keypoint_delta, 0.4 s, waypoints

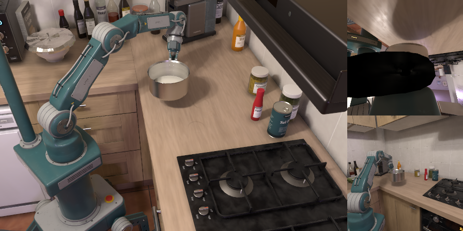R -4 782 1277, -8 85 -53, 99 0 -15, 4. Camera 1823, 0 65 76, 100 0 0

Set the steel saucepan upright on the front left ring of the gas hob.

R564494364511496492502496496
